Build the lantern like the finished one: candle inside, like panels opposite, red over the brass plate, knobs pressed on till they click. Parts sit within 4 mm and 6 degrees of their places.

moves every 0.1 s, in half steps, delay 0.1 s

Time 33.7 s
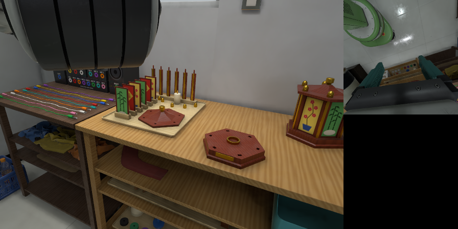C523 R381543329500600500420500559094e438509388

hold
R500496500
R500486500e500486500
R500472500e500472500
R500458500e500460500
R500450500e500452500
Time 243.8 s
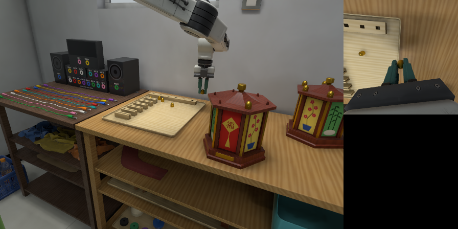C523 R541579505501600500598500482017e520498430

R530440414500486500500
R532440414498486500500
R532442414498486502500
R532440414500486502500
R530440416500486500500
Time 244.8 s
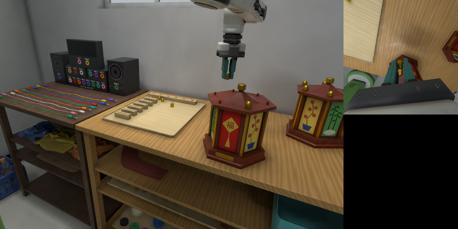C523 R557549458500600501600500508017e521481386

R535474402500488500500e476486438
R535474402500486500500e474482440
R535472400500486500500e474478444
R535472400500486500500e474482450
R535474400500486500500
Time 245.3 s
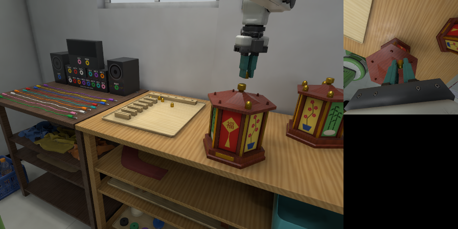C523 R566542432500600500598500520017e514476370

R535474402498486500500
R532480410498488500500
R528488422500490500500
R520508446500492500500
R512526470
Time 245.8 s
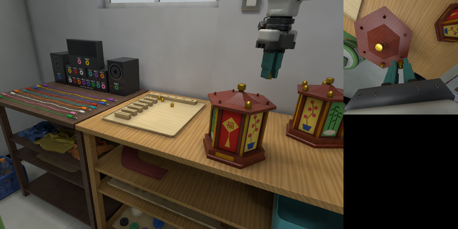C523 R575538409500600500595500531017e508472360

R504538490
R500540498
R500532500
R500520500
R500508500
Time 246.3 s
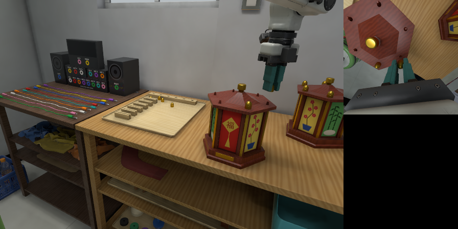C523 R576546406500600500595500532017e508476360

hold
hold
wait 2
R500504500
R500512500
R498520500
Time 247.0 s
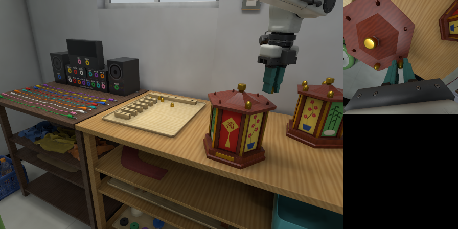C523 R576548406500600500595500532017e508477360

R498524500
R500526500
R500524500
R500520500
R500518498
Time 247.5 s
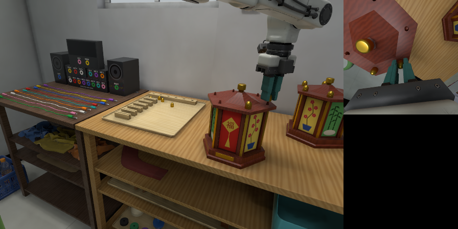C523 R575554406500600500595500532017e508480361

R500514500
R500510500
hold
hold
R498502500500500500510
R498500500500500500508
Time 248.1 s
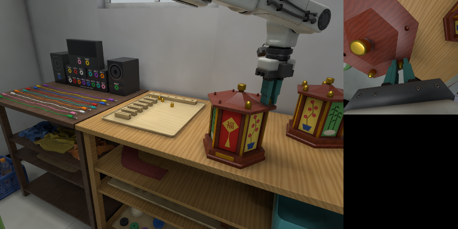C523 R575556406500600500595500532017e508481362

hold
hold
hold
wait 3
R500478500
R500458500500500500475
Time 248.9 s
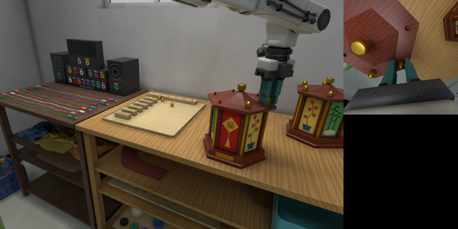C523 R575556406500600500595500532025e508481362

R500464498
R500484500
R500498500
R500504500
R500512500
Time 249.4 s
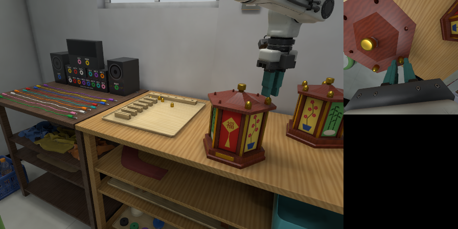C523 R575550406500600500595500532015e508478361

R500520500
R500524500
R498534500
hold
R496534498
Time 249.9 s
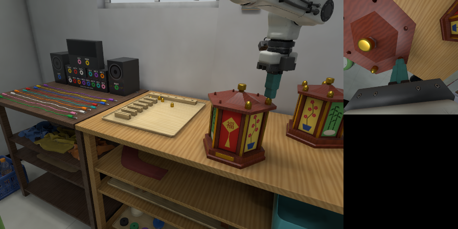C523 R576552406501600501595499532000e508479361

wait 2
R496520498
R494504500
R494474502e500492496
R494442506500500500536
R484432524
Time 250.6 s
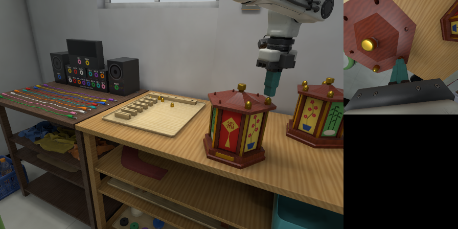C523 R575548407500600500595500532000e508478361

R470448546
R454470570
R444484586
R439492594
R439494594
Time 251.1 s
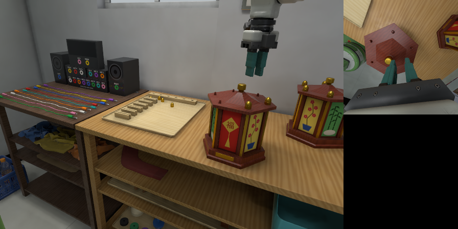C523 R565538423501600500595499532029e509472361

R439494596e522506534
R439494596e526510544
R437492596
R439492594
R439498594
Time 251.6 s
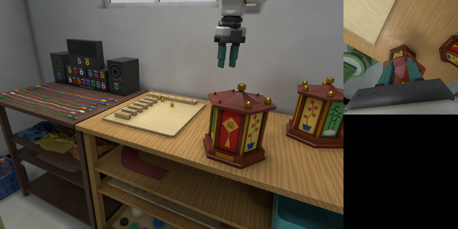C523 R549536448501600500595499532036e516473371

R441508590
R444528586
R448548580
R450564576
R452568574
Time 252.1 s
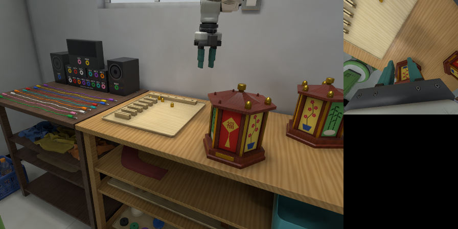C523 R534544472500600500595500532036e523476388

R452572574e504554572
R452572574
R450572572
R452570574
R452572574
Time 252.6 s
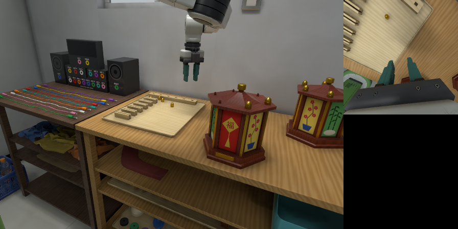C523 R521563491500600500595500532036e524489408

R452572572
R452572572
R452570574
R452568572
R456562566
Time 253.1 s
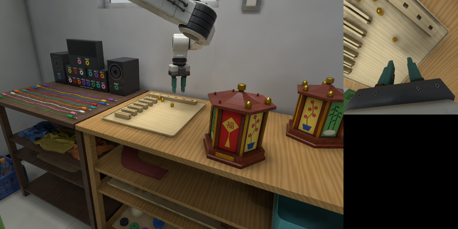C523 R509582511500600500595500532036e520500430

R468548548
R480530530
R492514516
hold
R500498500500498500500
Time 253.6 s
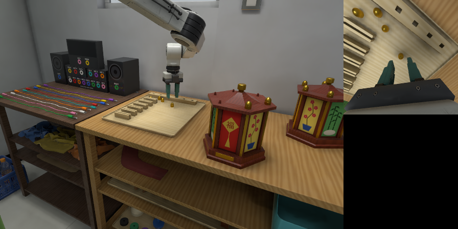C523 R503591521500600500595500532036e514506443

hold
hold
R498500500
hold
hold
R500510500
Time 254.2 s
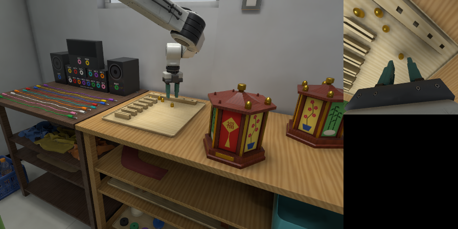C523 R503591521500600500594500533036e513506443

R500524500
R500542500e484526502
R502552500
R500546500
R500532500500500500474
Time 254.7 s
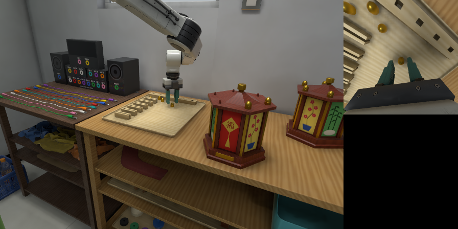C523 R503601521500600500594500533036e511510444

R500516500
R500506500
hold
hold
hold
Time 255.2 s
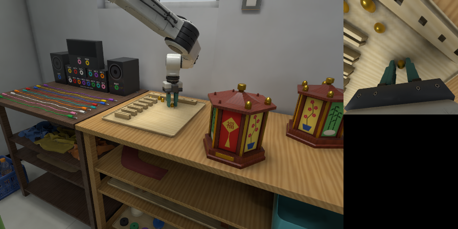C523 R503604521500600500594500533024e509512445

hold
hold
hold
R500486500
R500472498
R502450492500502500500
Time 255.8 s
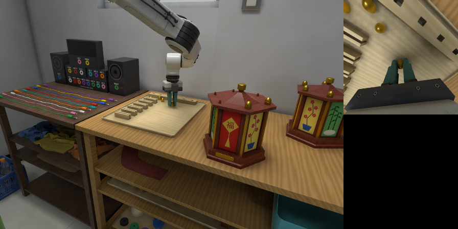C523 R503602521500600500594500533018e509512445

R506434484500504500500
R514426462500508500500
R518432440500512500500
R524436422500514502500
R527440414500516502500e525476406
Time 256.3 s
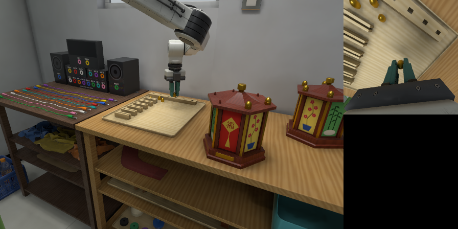C523 R506585511501600501596499526018e517504435

R529440410498516500500e519476404
R529440410498518500500
R530442410498518500500
R530442410500518500500
R528442412500516500500
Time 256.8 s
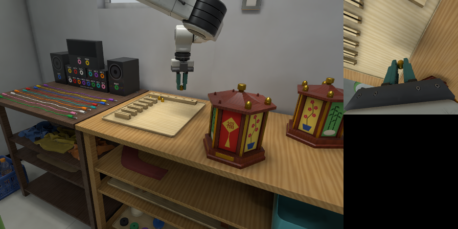C523 R513570488501600500599499511018e522497409

R528442410498516502500
R530444410498518502500
R529446408500518500500e477470406
R529456404500516500500
R531466402500516500500
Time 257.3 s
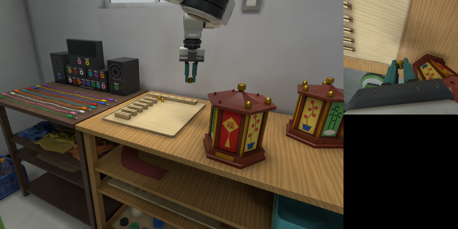C523 R521555463500600500600500495018e519487384

R533472400498518500500
R533476398498518500500
R533478396500516500500
R533478396500516500500e442482422
R533476398500518500500
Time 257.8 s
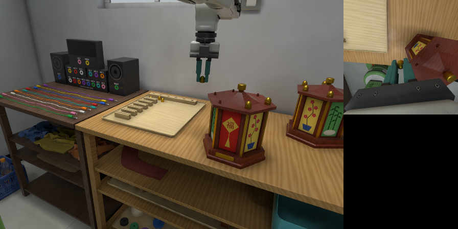C523 R529548436500600500598500480018e507480360

R533478398500518500500
R531482402500516500500
R530486410498514500500
R522500432498512500500
R514514456
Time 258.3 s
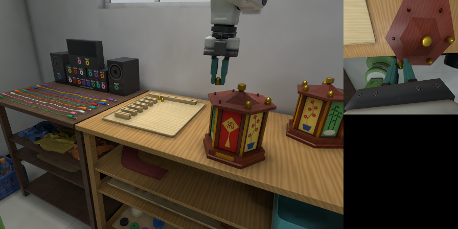C523 R537543411500600500594500466018e492475344

R506520480500502500500
R502516494
hold
R500502502
hold
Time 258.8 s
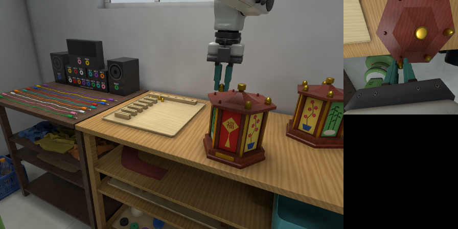C523 R539547407500600500593500464018e489476342

R500500500
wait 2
R500504500
R500512502
R500520502
R500524502
R500524500
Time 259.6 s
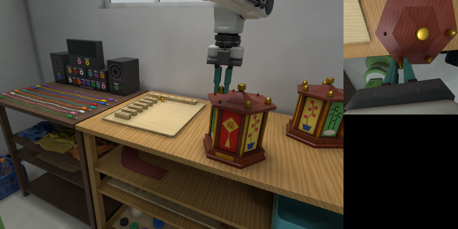C523 R539550407500600500593500464018e489478342

R500524500
R500522500e498520504
R500518500
R500514500
R500510500
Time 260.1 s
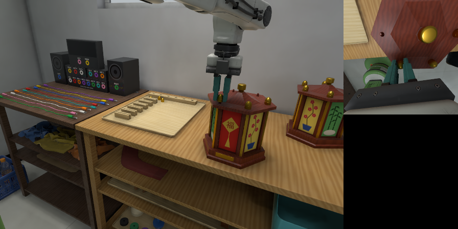C523 R539556407500600500593500464018e488482343

hold
hold
R500502500500500500510
R500500500500500500507
hold
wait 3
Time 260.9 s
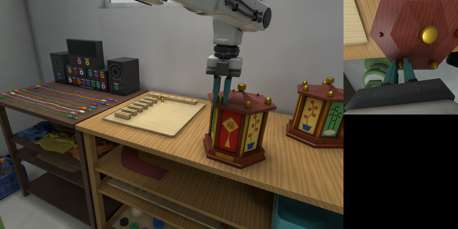C523 R539556407500600500593500464023e489482343

hold
hold
R498478500
R498458500500500500475
R500464498
hold
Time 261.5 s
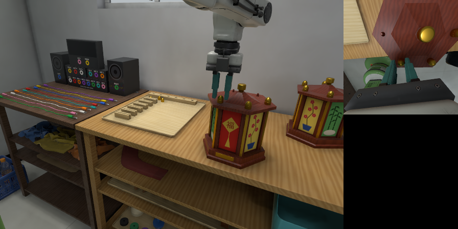C523 R539552407500600500593500464025e489480343

hold
R500502500
R500512502
R500520502
R498524500
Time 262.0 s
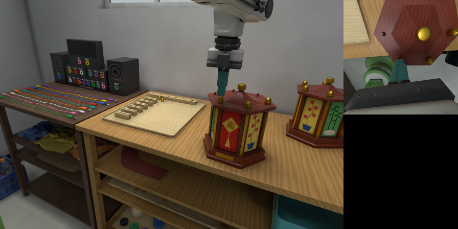C523 R539551407500600500593500464000e489479343

R498532498
R498534498
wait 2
R498520500
R498504500
R498476500
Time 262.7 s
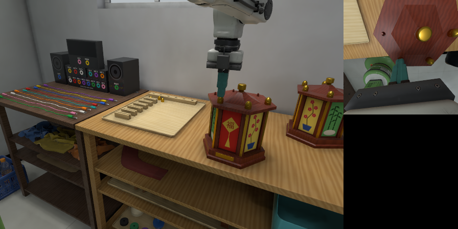C523 R539552407501600500593499464000e489479343

R496448506500500500536
R490446522e512478506
R484466544500498500500
R474500570500496502500
R466522586500494500500
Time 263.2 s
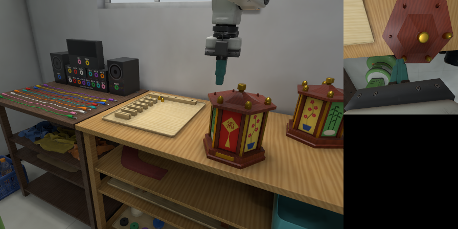C523 R537543412501600500594499465000e491475344

R463536596500494500500
R463538598500494500500
R463538598
R463538596500494500500e546542572
R463538596500494500500
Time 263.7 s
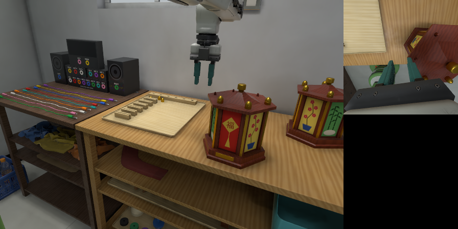C523 R528551437500600500595500469036e505482358

R463538598502494500500
R463538598502494500500
R463538598500494500500
R463536598500494500500
R465536596
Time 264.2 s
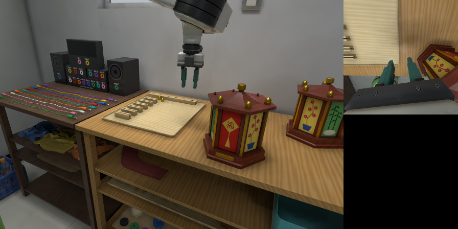C523 R518561463500600500597500475036e516492381

R463536596502494500500e513538596
R463538598e507538598
R463538598500494500500e503532602
R463536596500494498500e497528602
R463536596502494498500
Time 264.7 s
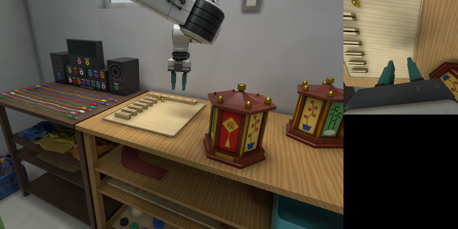C523 R509571489500600500598500479036e520501408

R463538596502494500500
R463538596500494500500
R463536598500494500500
R463536598502494500500
R465536596502494500500
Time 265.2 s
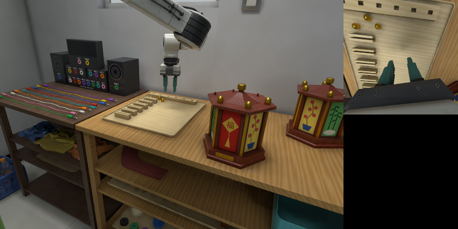C523 R499581515500600499599500485036e515506436

R465534594502494500500
R466532586
R476524566502496498500
R486514542
R494506520
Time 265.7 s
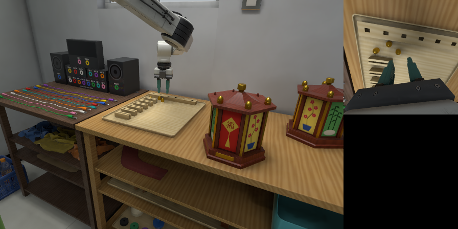C523 R490590537500600499599500489036e504508459

hold
hold
R502498500
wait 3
R500510500
R500524500
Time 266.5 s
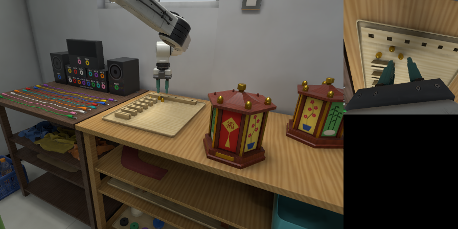C523 R490591540501600500599499489036e503508462

R500542500
R500552500
R500548500
R500532500500500500474
R500516498
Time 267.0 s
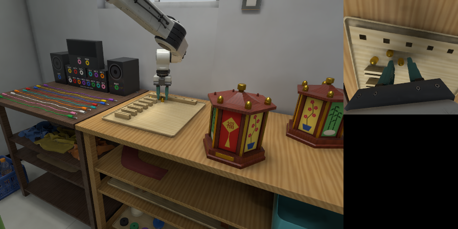C523 R490602540500600500599500489036e499512464

R500506500
hold
R500500500
hold
hold
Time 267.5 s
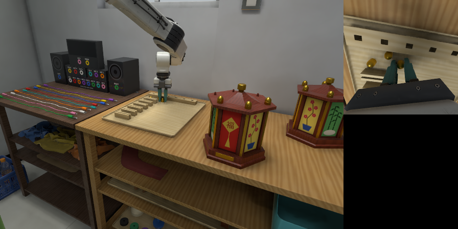C523 R490604540500600500599500489018e498513464

hold
hold
R500486500
R500472498
R504452494
R510438486e532484474
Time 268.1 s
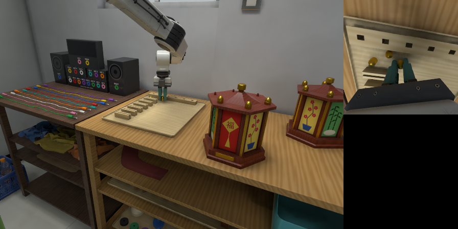C523 R490601540501600500599499489017e499512463

R526436468500502500500
R542446448500504500500
R554456432500504502500
R560462424498506502500
R562464420498506500500
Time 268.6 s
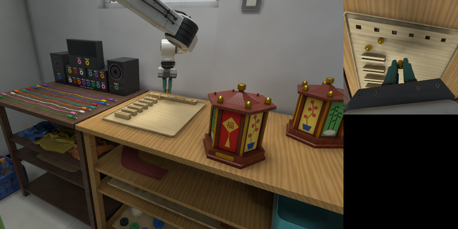C523 R498587530500600501599500487017e510508450

R562464418498506500500
R564464420500506500500
R564464420
R562464420498504500500e518482416
R562464420498506500500
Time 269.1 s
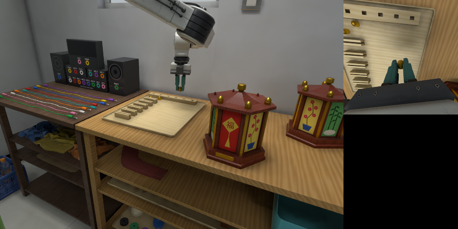C523 R514577508501600501598500483017e519503427

R564464420500506500500
R564464420500506500500
R562464420500506502500
R564464420500506500500
R564464420500506500500
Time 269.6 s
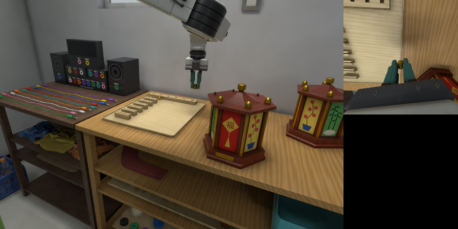C523 R531568487500600500597500477017e521497405

R562464420498506500500e494478434
R562464420498506500500e490482438
R562464420e490478442
R564464420500504500500
R564464420500506500500
